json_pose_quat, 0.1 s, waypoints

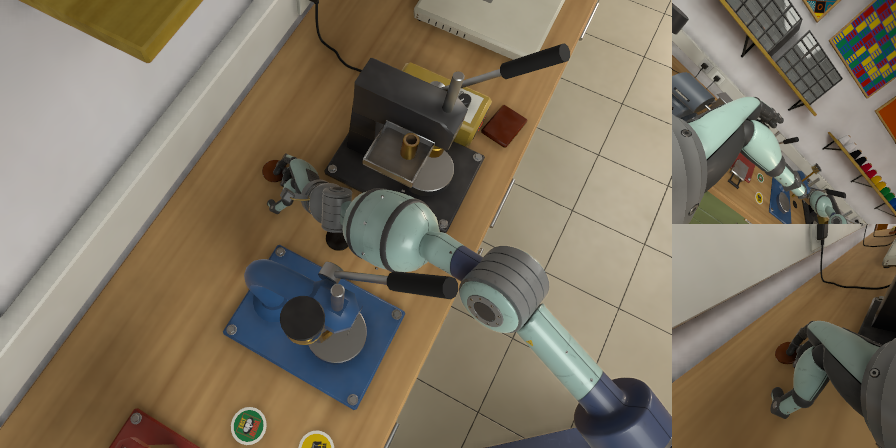R 517 -863 13, 65 -15 -74, -31 -95 -8, 38, tips 15 10 114, 16 83 115, 6 44 74, -10 40 66. L 477 105 470, -18 -98 -5, -98 19 -7, 96, tips 15 12 123, 21 -106 124, 4 -106 125, -13 -107 122. Camera 490 -375 991, -8 -37 -93, -98 20 1
{"right": {"position": [0.517, -0.863, 0.013], "rotation": [0.021, 0.920, -0.160, 0.358], "gripper": 0.038, "thumb": [0.015, 0.010, 0.114], "index": [0.016, 0.083, 0.115], "middle": [0.006, 0.044, 0.074], "ring": [-0.010, 0.040, 0.066]}, "left": {"position": [0.477, 0.105, 0.470], "rotation": [0.514, 0.443, -0.575, 0.458], "gripper": 0.096, "thumb": [0.015, 0.012, 0.123], "index": [0.021, -0.106, 0.124], "middle": [0.004, -0.106, 0.125], "ring": [-0.013, -0.107, 0.122]}}

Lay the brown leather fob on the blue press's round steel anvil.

{"right": {"position": [0.513, -0.851, 0.010], "rotation": [0.019, 0.924, -0.163, 0.345], "thumb": [0.016, 0.010, 0.114], "index": [0.015, 0.083, 0.115]}, "left": {"position": [0.478, 0.105, 0.471]}}
